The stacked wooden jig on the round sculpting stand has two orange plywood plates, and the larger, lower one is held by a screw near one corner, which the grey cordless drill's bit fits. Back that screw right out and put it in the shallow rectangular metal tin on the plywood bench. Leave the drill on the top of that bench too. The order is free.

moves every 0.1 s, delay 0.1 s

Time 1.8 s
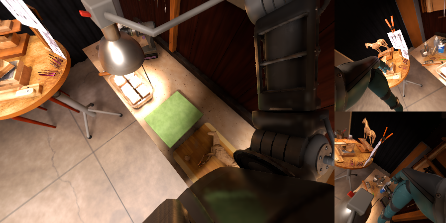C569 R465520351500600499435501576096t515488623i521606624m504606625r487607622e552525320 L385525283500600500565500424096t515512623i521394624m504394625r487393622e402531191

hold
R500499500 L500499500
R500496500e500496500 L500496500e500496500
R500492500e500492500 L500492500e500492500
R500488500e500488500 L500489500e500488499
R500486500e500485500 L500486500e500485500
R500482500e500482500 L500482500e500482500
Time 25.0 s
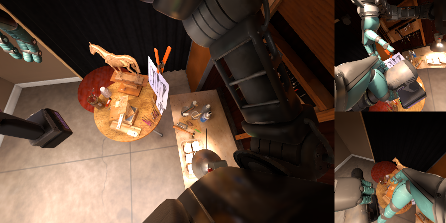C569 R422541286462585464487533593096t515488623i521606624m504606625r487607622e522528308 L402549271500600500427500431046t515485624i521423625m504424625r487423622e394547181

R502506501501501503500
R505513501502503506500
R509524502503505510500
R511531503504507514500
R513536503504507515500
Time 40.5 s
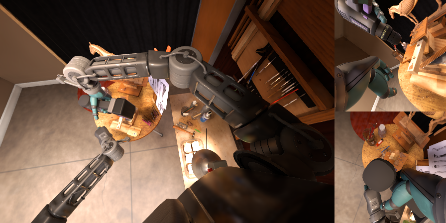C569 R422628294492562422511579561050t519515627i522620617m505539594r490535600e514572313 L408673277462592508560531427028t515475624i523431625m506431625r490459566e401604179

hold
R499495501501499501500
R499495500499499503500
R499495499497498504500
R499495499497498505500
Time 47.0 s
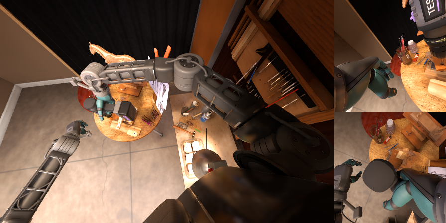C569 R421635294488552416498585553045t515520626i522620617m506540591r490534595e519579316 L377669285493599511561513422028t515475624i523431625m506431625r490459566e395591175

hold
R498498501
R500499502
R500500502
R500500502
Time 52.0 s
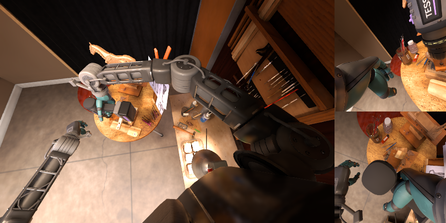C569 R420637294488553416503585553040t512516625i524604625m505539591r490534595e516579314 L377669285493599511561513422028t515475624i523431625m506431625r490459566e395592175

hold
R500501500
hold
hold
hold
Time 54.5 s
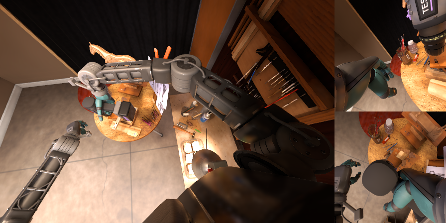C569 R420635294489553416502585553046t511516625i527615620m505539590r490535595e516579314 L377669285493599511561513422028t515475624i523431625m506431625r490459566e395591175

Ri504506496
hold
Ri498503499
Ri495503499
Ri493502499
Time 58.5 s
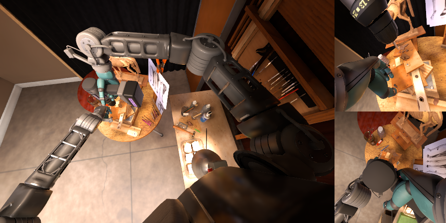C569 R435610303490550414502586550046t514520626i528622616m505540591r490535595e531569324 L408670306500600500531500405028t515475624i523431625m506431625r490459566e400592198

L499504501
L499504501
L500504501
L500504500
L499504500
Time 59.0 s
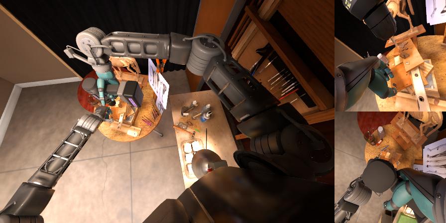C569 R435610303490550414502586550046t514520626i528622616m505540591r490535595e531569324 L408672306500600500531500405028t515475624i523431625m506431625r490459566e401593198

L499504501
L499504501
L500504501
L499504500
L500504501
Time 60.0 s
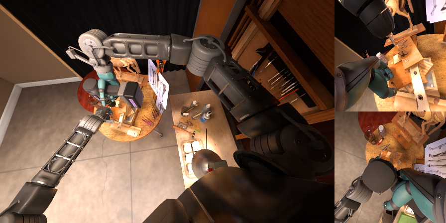C569 R435610303489548413501587549046t514520626i528622616m505540591r490535595e531570325 L408675306500600500531500405029t515475624i524431626m506431625r490459566e401594198

hold
R500497501 L500500500t500495500i500506500m500504501
L501499499
L502499499t500495500m500505500
Lm500502499
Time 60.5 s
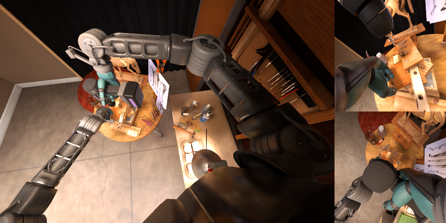C569 R435610303489549413502587549046t514520626i528622616m505540591r490535595e531570324 L408675306500600500531500405022t515472624i524435626m506434626r490459566e401594198

L500500500t501494499i499504499m500503499r500500498
L500500500t500501500i500501500m501500500r500501500
Lt500497499i500502499m500502500
Lt499502500i500498500m500500501
Lr500500501
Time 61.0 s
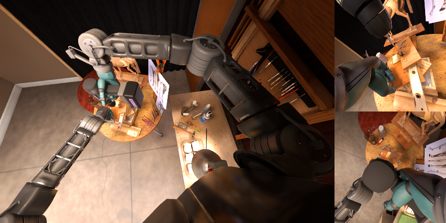C569 R435610303489548413502587549046t514520626i528622616m505540591r490535595e531570325 L409675305500600500531500405015t515468624i524439625m506437625r490460565e401594198

Lt500498501i500503501m500505500
hold
Lt500496501i500505500m500506500
Lt500495500i500507499m500505500
Lt500494500i500507500m500505500
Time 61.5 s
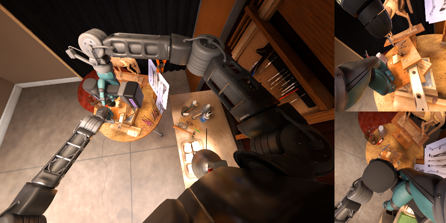C569 R435610303489548413502587549046t514520626i528622616m505540591r490535595e531570324 L409675305500600500531500405009t515466625i524442626m506442625r490460566e401594198

Lt500496500m500505500
Lt500497499i500500499m500501500
Lt501493497i499501498m500501498r500500499
Lt501489496i499503498m500503498r500500497
Lm500503498
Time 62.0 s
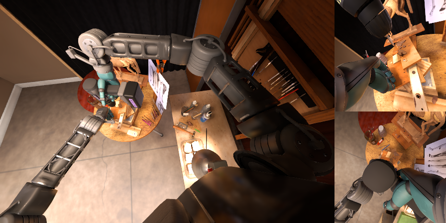C569 R435610303489548413502587549046t514520626i528622616m505540591r490535595e531570325 L409675305500600500531500405000t515462624i524447625m506447625r490460566e401594198

Lr500500497
Lt501495498r500500497
Lt501497499r500500497
Lt501497499i499503499m500501500r500500497
Li499503499r500500497
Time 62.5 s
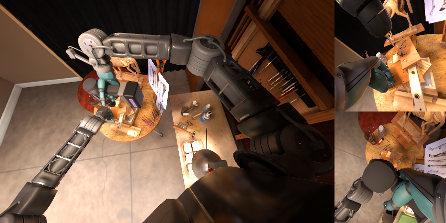C569 R435610303489548413502587549046t514520626i528622616m505540591r490535595e531570325 L409675305500600500531500405000t515455622i523448625m506449623r490460561e401594198

L499498501t501499500i499501499
L499496501t501502501m500499501r500499499
L499493501i500501500r500498500
L500491501i500501500
L500490501t501500500i500501500r500499501
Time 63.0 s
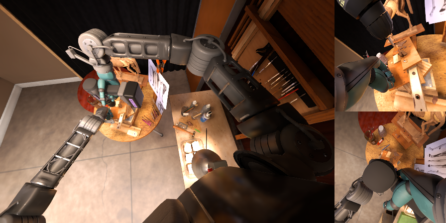C569 R435610303489548413502587549046t514520626i528622616m505540591r490535595e531570325 L409674305500600500531500405000t515457623i523448624m506449624r490459558e401594198

L500490501t501498499i500502499m500501499
L499489500t501497499
L499486500r500500499
L499485501
L500487501
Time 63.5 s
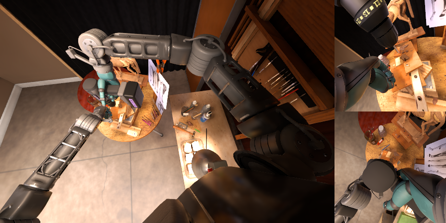C569 R435610303489548413502587549046t514520626i528622616m505540591r490535595e531570325 L409668305500600500531500405000t515457623i524448625m506449624r490458559e400592197

L500492501t500497499
L500496500
Lr500499499
Lt501496499i499502499
L499500501m500502499
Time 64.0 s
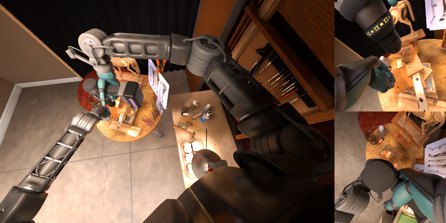C569 R435610303489548413502587549046t514520626i528622616m505540591r490535595e531570325 L409664305500600500531500405000t515457623i524448625m506449624r490458558e399590196

R499495501 L499495501r500500499
R499492501 L500487501i499503499
R499488502 L499476500e495486498
R499484502503500500500 L497468499t500497499
R498481503504499504500 L491469495500498500500r500499499
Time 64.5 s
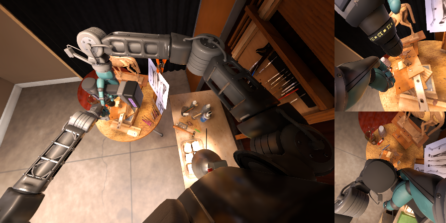C569 R435609303490548413502587549046t514520626i528622616m505540591r490535595e531569324 L409659305500600500531500405000t516455623i523449624m506450624r490457557e398587196

R497478505505499508500 L484481489500495500500
R496478507506498512500 L477493483500493500500
R494478508506498514500 L474500481500493500500
R494478508506498515500 L472504479499492500500
R494477509507498516500 L472505479500491500500t501496498m500502499e496498481
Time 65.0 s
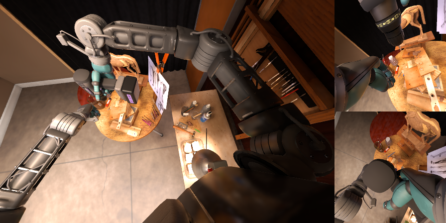C569 R433599305483551416485583553046t514520626i528622616m505540591r490535594e536567327 L400651299500600500540500408000t515455623i523449624m506450624r490456556e395583188

R494477509507498517500 L471506478500491500500i499504499e496496481
R494477508507498516500 L470506478500491500500
R494477508507498516500 L470505478500491500500
R494477508507498516500 L472505479500492500500
R494478509507498516500 L472505479500492500500
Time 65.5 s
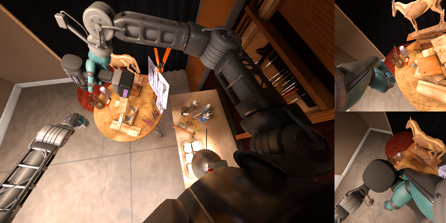C569 R430589309470551419459570559046t514520626i528622616m506540591r490534594e544567330 L385654287500600500554500416000t515455622i523448625m506450624r490456556e393582178

R494477508506498516500 L471505479500491501500
R494479507506499517500 L473505482500491501500
R494483505506500517500 L478506487500493500500
R494489501506501516500 L485507496500494500500
R493496497505504516500 L492506506500496500500
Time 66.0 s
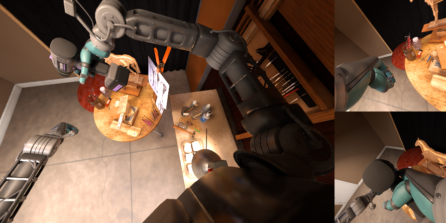C569 R426580312456546423440548563046t514520626i528622616m506540590r490534594e550571331 L372657277500600500566500425000t515455622i523448625m506450624r490456556e393583170

R493501494505505516500 L499507514500497500500
R493503492504506516500 L500507516e502503517
R493502492504506516500 L501507518500498501500e502502520
R493502492504507517500 L501507518500497501500
R493502492504506517500 L501508518500497500500
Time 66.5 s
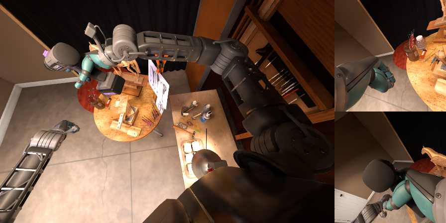C569 R421582309438535430435526571046t514520626i528622616m506540590r490534594e556578331 L370661282500600499570500429000t515455622i523448625m506450624r490456556e394585178

R493502490504506516500 L501507517
R492502490504506516500 L501507517501498500500
R492502490504506517500 L501508517
R492502491504506516500 L501508516500498500500
R493501492504505515500e490553471 L501506516500498501500
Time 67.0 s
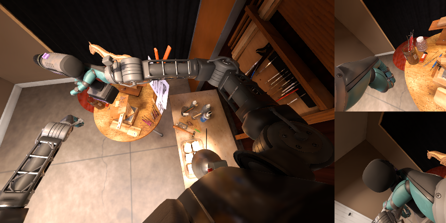C569 R417584305423516439439504579046t514520626i527622616m506540590r490534594e556595327 L371666291500600500573500431000t515455622i523448625m506450624r490456556e396589188

R494500495504505512500e491546471 L500504513500498501500
R496500498503504508500e493531478 L500503508
Re496516488 L499501504
R499496500502501502500 L499500503
hold
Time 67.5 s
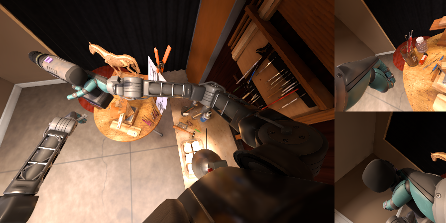C569 R414586302417503445445491583046t514520626i527622616m506540590r490534594e552616314 L371668296500600499574500433000t515455622i523448625m506450624r490456556e398590194

hold
hold
Ri502500500
Ri502498501
Ri502496502 B500500502
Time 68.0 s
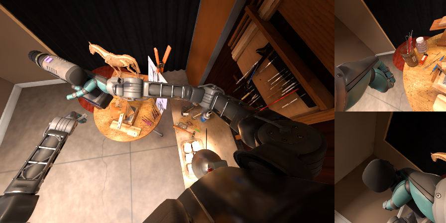C569 R414586302416502445445491583046t514520626i527622616m506540590r490534594e552618313 L371668297500600499574500433000t515455622i523448625m506450624r490456556e398590194

Ri502495503 B499500506
Ri502494504 B498501511
Ri502493504 B498501516
B498501521
Ri500506497 B497502526
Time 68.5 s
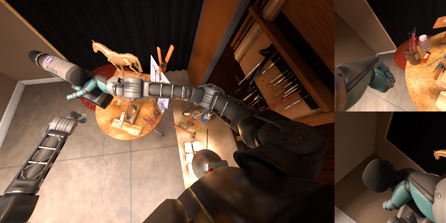C569 R414586302416502445445491583043t514519626i528616620m506540590r490534594e552618313 L371668297500600499574500433000t515455622i523448625m506450624r490456556e398590194

Ri499511493 L499499500 B496503530
Ri499513492 B495503534
Ri500512492 B495504538
Ri501510493 B494505543
Ri503503498 B493506547
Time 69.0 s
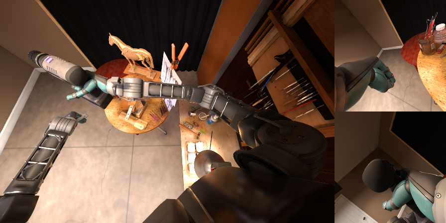C569 R414586302416502445445491583049t515519626i527627613m506539590r490534594e552618313 L372668297500600500574500433000t515455622i523448625m506450624r490456556e398590194

Ri503494504 B492507551
B491509555
B491510559
B490512562
Ri502499501 B489513565
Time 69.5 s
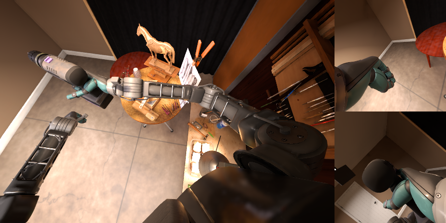C569 R414586302416502445445491583047t514521626i528626613m506539590r490534593e552618313 L371668297500600500574500433000t515455622i523448625m506450624r490456556e398590194

B488515569
Ri502499500 B489518572
B489520574
Ri502500500 B488522577
Ri502504497 B489524579
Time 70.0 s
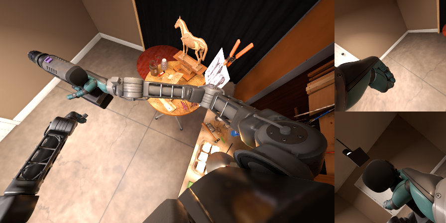C569 R414585302416501445445491583046t514520626i528624615m506539590r490534593e552618313 L371668297499600500574500433000t515455622i523448625m506450624r490456556e398590194

B491527581
B491529583
B492531585
B494532587
B496534588
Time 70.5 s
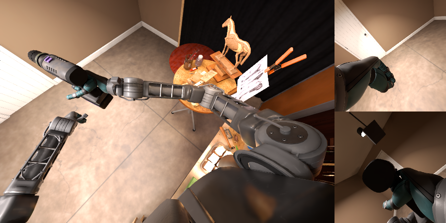C569 R414586302416502445445491583047t514520626i528625615m506539590r490534593e552618313 L371668296500600499574500433000t515455622i523448625m506450624r490456556e398590194

B498535589
B501536589
B503536589
B505536589
B508535590
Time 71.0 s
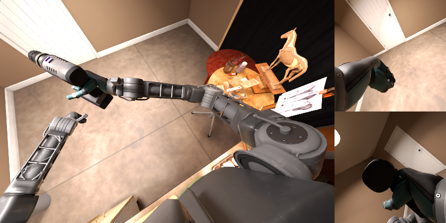C569 R414585302416501445445491583047t514520626i528625615m506539590r490534593e552618313 L371668297500600500574500433000t515455622i523448625m506450624r490456556e398590194

B510534590
B512533589
B514532588
B515530587
B516528585
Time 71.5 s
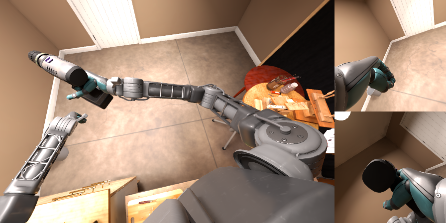C569 R414586302416502445445491583047t514520626i528625614m506539590r490534593e552618313 L371668297500600500574500433000t515455622i523448625m506450624r490456556e398590194

B518525584
B519523582
B518521580
B518518578
B518515576
